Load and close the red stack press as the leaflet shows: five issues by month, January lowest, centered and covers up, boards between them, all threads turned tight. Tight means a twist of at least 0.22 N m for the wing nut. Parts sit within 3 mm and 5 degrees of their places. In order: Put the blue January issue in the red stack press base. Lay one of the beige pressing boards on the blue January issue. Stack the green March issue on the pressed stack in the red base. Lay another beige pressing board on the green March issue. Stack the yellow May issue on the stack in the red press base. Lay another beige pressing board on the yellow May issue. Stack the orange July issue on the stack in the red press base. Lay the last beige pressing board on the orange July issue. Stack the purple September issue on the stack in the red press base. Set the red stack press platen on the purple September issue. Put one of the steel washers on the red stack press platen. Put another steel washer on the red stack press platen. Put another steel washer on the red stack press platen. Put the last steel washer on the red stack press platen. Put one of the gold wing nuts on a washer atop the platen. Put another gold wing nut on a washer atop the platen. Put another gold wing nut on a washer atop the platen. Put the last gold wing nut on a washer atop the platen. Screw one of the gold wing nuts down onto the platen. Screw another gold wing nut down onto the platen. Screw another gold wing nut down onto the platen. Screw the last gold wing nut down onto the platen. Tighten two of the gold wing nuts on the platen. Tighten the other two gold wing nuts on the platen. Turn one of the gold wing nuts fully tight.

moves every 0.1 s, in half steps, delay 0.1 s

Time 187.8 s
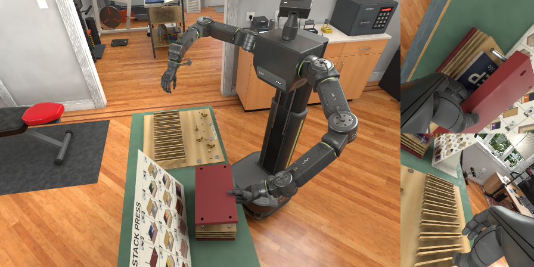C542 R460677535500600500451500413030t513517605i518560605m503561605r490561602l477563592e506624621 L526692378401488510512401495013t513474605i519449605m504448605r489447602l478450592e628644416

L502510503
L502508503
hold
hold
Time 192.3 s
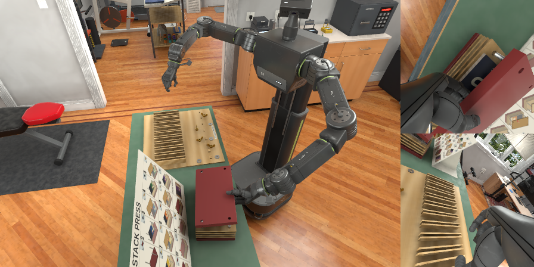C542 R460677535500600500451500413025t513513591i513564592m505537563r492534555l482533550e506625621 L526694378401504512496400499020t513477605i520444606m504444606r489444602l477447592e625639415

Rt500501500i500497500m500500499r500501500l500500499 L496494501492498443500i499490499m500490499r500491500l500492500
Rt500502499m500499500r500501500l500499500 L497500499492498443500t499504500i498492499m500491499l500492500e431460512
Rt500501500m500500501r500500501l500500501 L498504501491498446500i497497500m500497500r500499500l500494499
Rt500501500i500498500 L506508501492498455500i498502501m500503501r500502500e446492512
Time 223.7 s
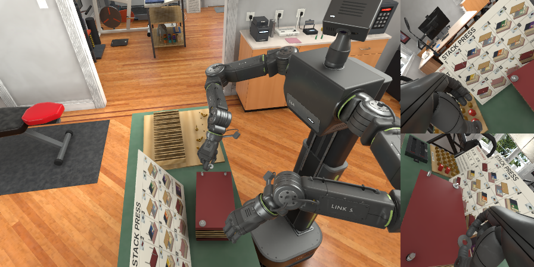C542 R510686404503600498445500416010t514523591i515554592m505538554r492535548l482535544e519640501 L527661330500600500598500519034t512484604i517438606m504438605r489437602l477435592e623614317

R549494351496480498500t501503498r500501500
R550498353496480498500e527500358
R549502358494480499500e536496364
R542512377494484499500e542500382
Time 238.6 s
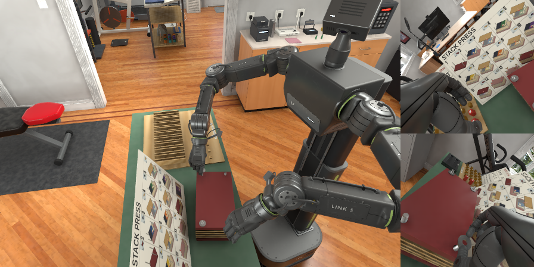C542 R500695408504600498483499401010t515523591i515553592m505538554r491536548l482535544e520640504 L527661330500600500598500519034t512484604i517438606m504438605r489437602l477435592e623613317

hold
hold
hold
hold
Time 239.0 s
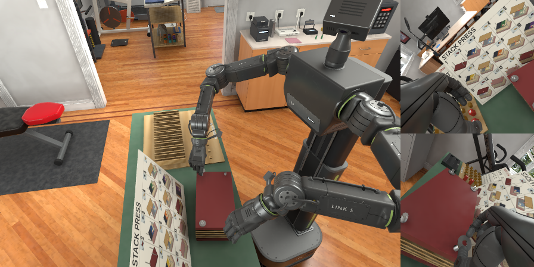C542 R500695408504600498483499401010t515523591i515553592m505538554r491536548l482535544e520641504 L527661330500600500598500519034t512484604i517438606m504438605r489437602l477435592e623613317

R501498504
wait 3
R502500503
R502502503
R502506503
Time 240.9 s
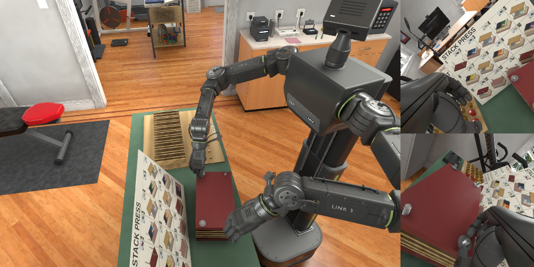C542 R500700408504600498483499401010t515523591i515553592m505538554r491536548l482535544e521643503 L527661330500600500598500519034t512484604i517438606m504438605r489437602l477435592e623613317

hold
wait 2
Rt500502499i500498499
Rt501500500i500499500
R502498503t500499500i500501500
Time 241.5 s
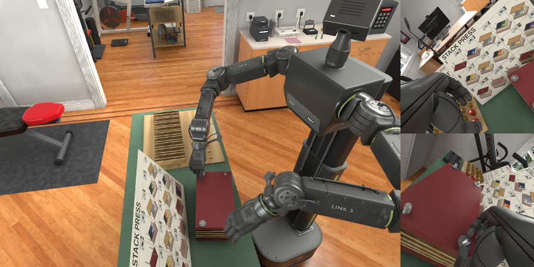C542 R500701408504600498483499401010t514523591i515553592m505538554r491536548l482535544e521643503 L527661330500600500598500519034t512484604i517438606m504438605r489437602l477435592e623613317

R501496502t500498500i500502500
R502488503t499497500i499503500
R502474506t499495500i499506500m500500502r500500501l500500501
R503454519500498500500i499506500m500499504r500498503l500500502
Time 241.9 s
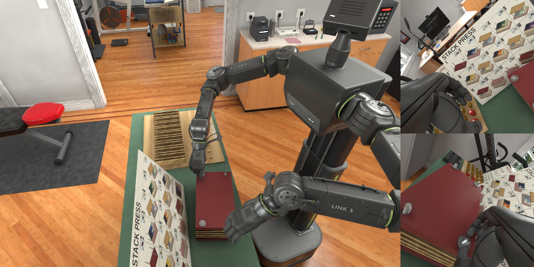C542 R500700408504600498483499401013t515521591i514555592m505538554r491536548l482535544e521643503 L527661330500600500598500519034t512484604i517438606m504438605r489437602l477435592e623613317

R505432540500496500500t500498499m500500505r500498503l500498504
R508426571500492500500m500500505r500500502l500499503e500456567
R512434609500488500500m500500504r500500502
R515454643501484502500l500500501
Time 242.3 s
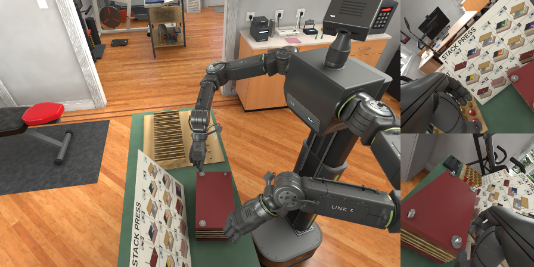C542 R501691414504600498485499401019t514518591i514561592m505537559r491534551l482533547e520638510 L527661330500600501598500519034t512484604i517438606m504438605r489437602l477435592e623613317

R518474667501482502500r500500502l500500501
R519490679502480499500m500500501
R519498683502478499500r500500502l501500501
R519504683502478499500
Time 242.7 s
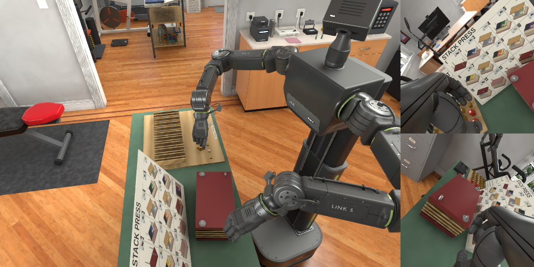C542 R504685440502600498495499400019t514518590i514561592m505537562r491534553l481534548e529633533 L527661331500600500598500519034t512484604i517438606m504438605r489437602l477435592e623613317

R520514680501478502500
R519532676503480501500r500500501
R518552670503480501500l500499501
R516572664502482499500
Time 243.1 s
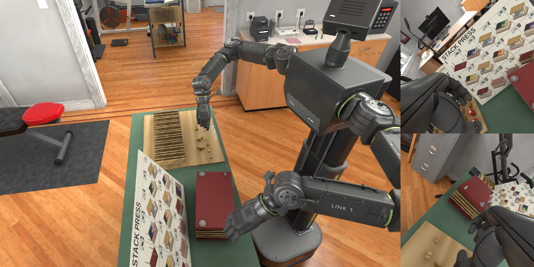C542 R507687471501600499507499400019t514518590i514561592m505537562r492534555l482534549e545627552 L527661331500600500598500519034t512484604i517438606m504438605r489437602l477435592e623613317

R517586661500482500500
R517592654501482502500
R516590642502484503500
R515584622503486501500
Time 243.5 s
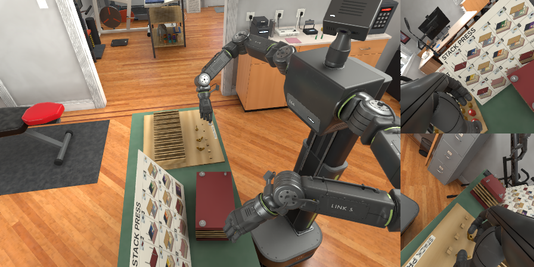C542 R510701498501600499518499402019t514518590i514561592m505537562r492534555l482533550e555624559 L527661331500600500598500519034t512484604i517438606m504438605r489437602l477435592e623613317

R510576596503490501500
R509564568501492502500
R505548544
R505530526
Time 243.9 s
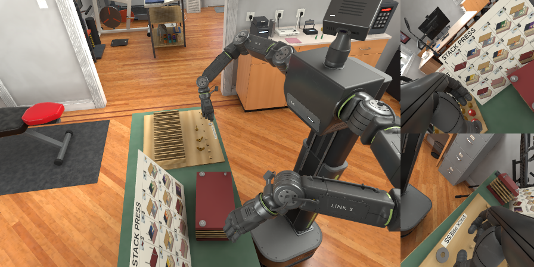C542 R511714516501600499525499403019t514518590i514561592m505537562r492534555l482533550e556625560 L527661331500600500598500519034t512484604i517438606m504438605r489437602l477435592e623613317

R503514512503498501500
hold
hold
hold
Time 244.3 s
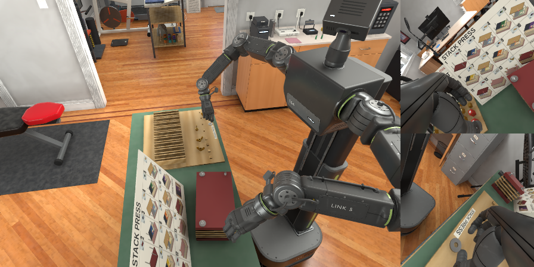C542 R512718519500600500526500404019t514518590i514561592m505537562r492534555l482533550e556627559 L527661331500600500598500519034t512484604i517438606m504438605r489437602l477435592e623613317

hold
hold
R503498498
R502498496
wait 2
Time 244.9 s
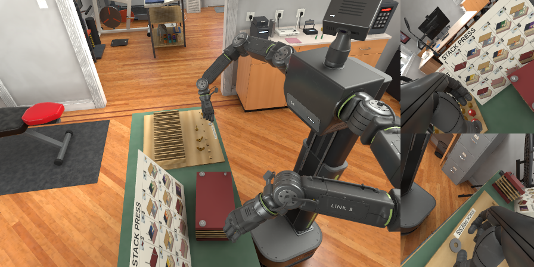C542 R512718519500600500527500404019t514518590i514561592m505537562r492534555l482533550e556627559 L527661331500600500598500519034t512484604i517438606m504438605r489437602l477435592e623613317

hold
hold
R504506499
R503512498
R503522498
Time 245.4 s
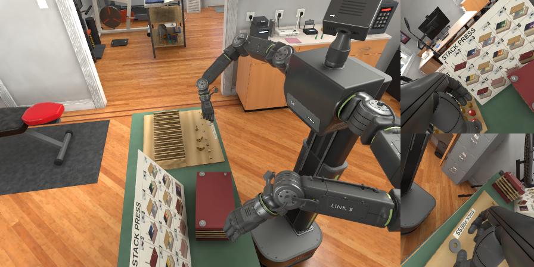C542 R512718519500600500527500404019t514518590i514561592m505537562r492534555l482533550e556627559 L527661331500600500598500519034t512484604i517438606m504438605r489437602l477435592e623613317

R502530496
R503532498
R503530498498500501500e489514490
R503522501e490508492
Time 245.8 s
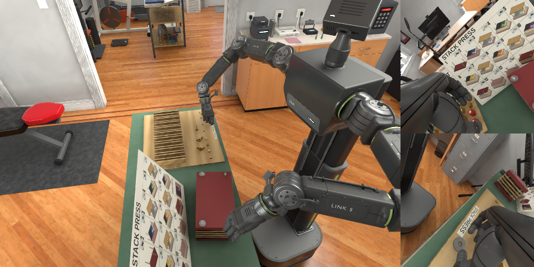C542 R512723518500600500527500404019t514518590i514561592m505537562r492534555l482533550e554630558 L527661331500600500598500519034t512484604i517438606m504438605r489437602l477435592e623613317

R502516499e490506492
hold
hold
hold
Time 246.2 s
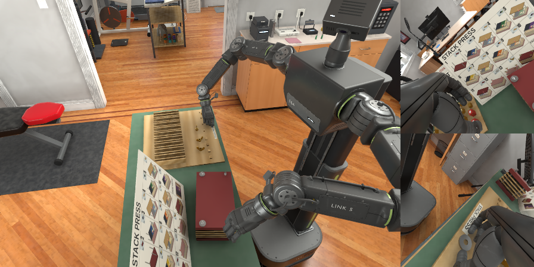C542 R512727518500600499527499404019t514518590i514561592m505537562r492534555l482533550e553631557 L527661331500600500598500519034t512484604i517438606m504438605r489437602l477435592e623613317

hold
hold
R501500502
R502502503
Ri500500499
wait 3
Rt500503501i500498501
Rt500505500i500496501
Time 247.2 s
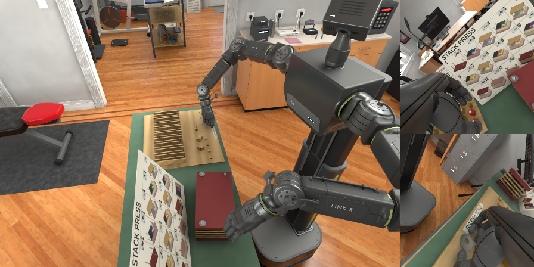C542 R512727518500600499527499404019t514518590i514561591m505537562r492534555l482533550e553631557 L527661331500600500598500519034t512484604i517438606m504438605r489437602l477435592e623613317

hold
Ri500495500
Ri500495500
Rt500501500i500495500
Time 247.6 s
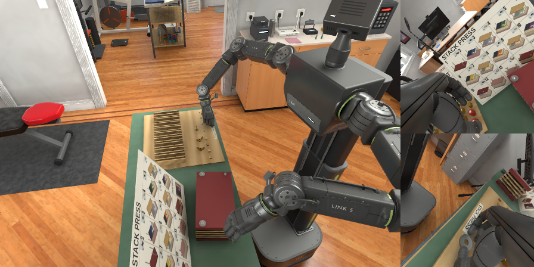C542 R512727518500600499527499404012t514523590i514558591m505537562r492534555l482533550e553631557 L527661331500600500598500519034t512484604i517438606m504438605r489437602l477435592e623613317

Rt500502500i500495500
Ri501495500
Rt500499500i500499500
Rt501502499i501497498m500500498r500500499l500500499
Ri501496498m500500497r500500497l501500498
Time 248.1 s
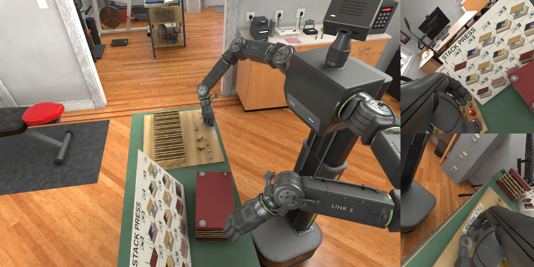C542 R512727518500600499527499404011t514523590i515555592m505537562r492534555l482533550e553631557 L527661331500600500598500519034t512484604i517438606m504438605r489437602l477435592e623613317

Rt501504499
Ri500495499m500500497l501501498
Rt500503499r500500498l501500498
Rm500500497r500500498
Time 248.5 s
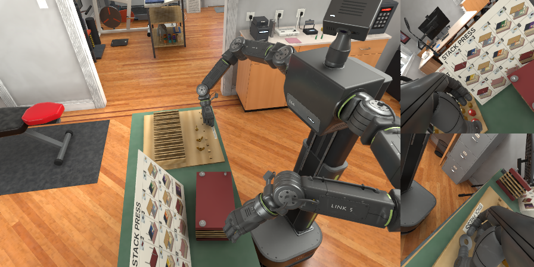C542 R512727518500600500527500404010t515523590i514555591m505537559r492534553l483533548e553631557 L527661331500600500598500519034t512484604i517438606m504438605r489437602l477435592e623613317

Rr500500498l500500498
hold
R501498502i501495498m500500498r500501498l500500498
R500496500
R502494499
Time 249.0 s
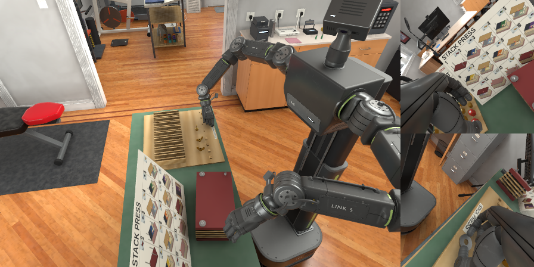C542 R512727518500600500527500404010t515523590i514555592m505537556r492534550l482533545e553631557 L527661331500600500598500519034t512484604i517438606m504438605r489437602l477435592e623613317

R502488499
R502478499t500504499r500501499l500501500
R502468499503500501500
R501464497
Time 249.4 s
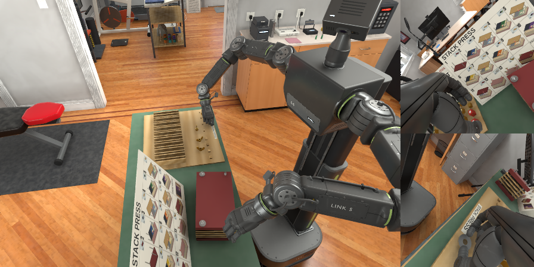C542 R512725518500600500526500404010t515523590i515554591m505537555r492535549l482533544e553630557 L527661331500600500598500519034t512484604i517438606m504438605r489437602l477435592e623613317

R502466499
R502476499
R503486501
hold
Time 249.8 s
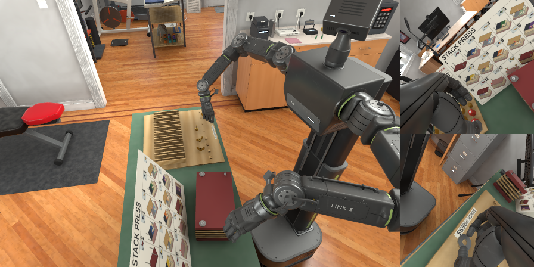C542 R512719518500600501527501404010t515523591i515554591m505537555r492536549l482534544e555627559 L527661331500600500598500519034t512484604i517438606m504438605r489437602l477435592e623613317

hold
hold
R504482488
R506462472500498500500
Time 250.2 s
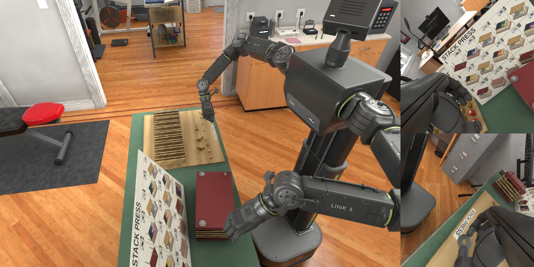C542 R512719518500600501527501404010t515523591i515554591m505537555r492536549l482534544e555627559 L527661331500600500598500519034t512484604i517438606m504438605r489437602l477435592e623613317

R509436441500494500500
R513416413499490498500
R516406385499486498500
R517404369499484498500
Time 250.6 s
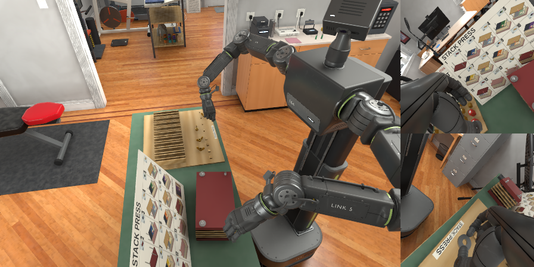C542 R513708507500600501530501405010t515523591i515554591m505537555r492536549l482534544e556624560 L527661331500600500598500519034t512484604i517438606m504438605r489437602l477435592e623613317

R520406358500484500500
R520410355502484499500
R521422350502484499500e430524448
R522436347499482498500e415526429
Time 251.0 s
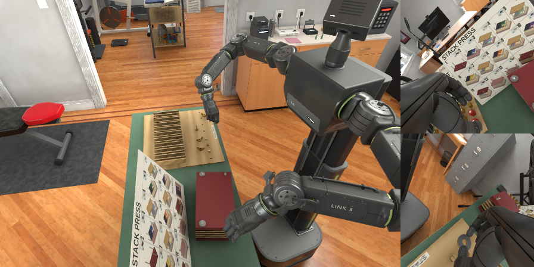C542 R516692483500600502539502408010t515523591i515554591m505537555r492536549l482534544e551625557 L527661331500600500598500519034t512484604i517438606m504438605r489437602l477435592e623613317

R522456340499482498500
R524474336499480498500
R524488332499482498500
R524496329499482498500
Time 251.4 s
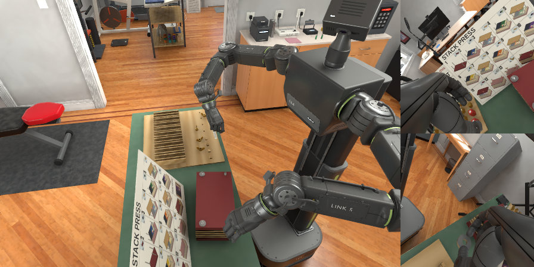C542 R519685455501600503549501413010t515523591i515554591m505537555r492536549l482534544e536630543 L527661331500600500598500519034t512484604i517438606m504438605r489437602l477435592e623613317

R524498329500482500500e427530347
R525502333500482500500e440522339
R523512352500482500500e459520350
R519524375498486501500e477522369
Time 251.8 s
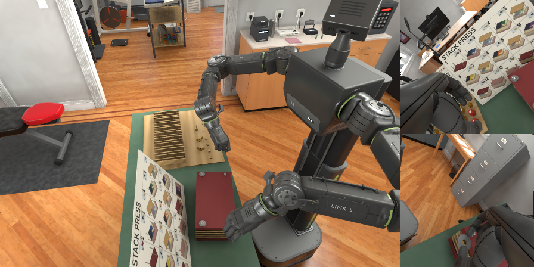C542 R522685426502600504559502419010t515523591i515554591m505537555r492536549l482534544e522636517 L527661331500600500598500519034t512484604i517438606m504438605r489437602l477435592e623613317

R515538409498490501500
R510548439497494499500
R506546465497496499500t500505498i501496499l500501499
R502538482
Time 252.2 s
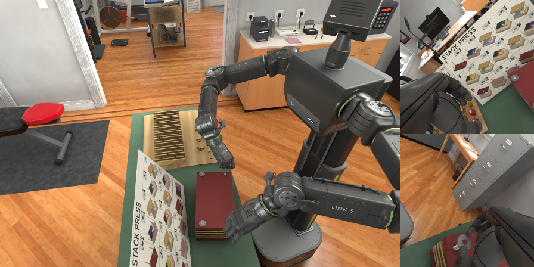C542 R524691410502600504564502423010t515523591i515554591m505537555r492536549l482534544e519640498 L527661330500600500598500519034t512484604i517438606m504438605r489437602l477435592e623613317

R502522492
hold
hold
hold
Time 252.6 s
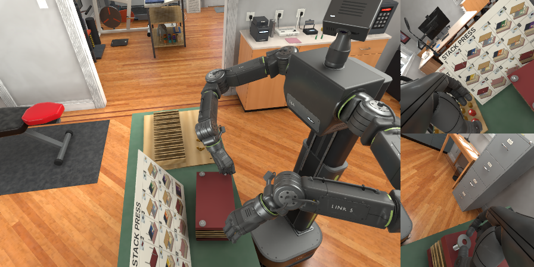C542 R525695408502600503564501423009t515524590i515554592m505537555r492536548l482535544e520643495 L527661330500600500598500519034t512484604i517438606m504438605r489437602l477435592e623613317

hold
hold
hold
R501498504
R500498507
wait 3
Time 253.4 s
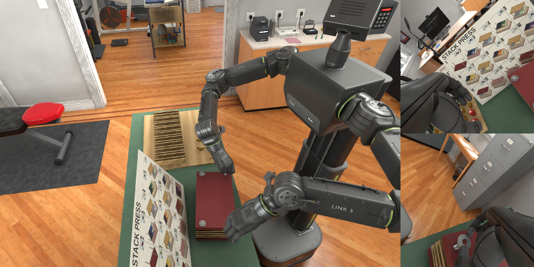C542 R524695408502600503564501423009t515524590i515554592m505537555r492536548l482535544e520643495 L527661330500600500598500519034t512484604i517438606m504438605r489437602l477435592e623613317

hold
R501500502
R501502502
R501506502
R501508502
R501510502
